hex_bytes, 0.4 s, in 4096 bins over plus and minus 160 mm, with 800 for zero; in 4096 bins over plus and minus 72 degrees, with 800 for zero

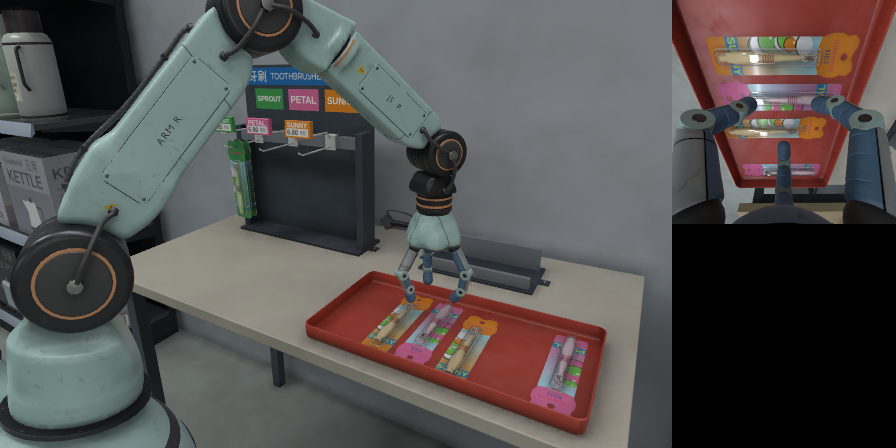R 159 404 749, 1 100 0, 90 -1 45, 70, tips 0 -43 146, 37 22 146, -37 21 146. Base. Camera 493, -1 34 94, 100 3 0

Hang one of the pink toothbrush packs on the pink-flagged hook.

80C8098338008008008B68008368047CD7E68018397E8801800800800
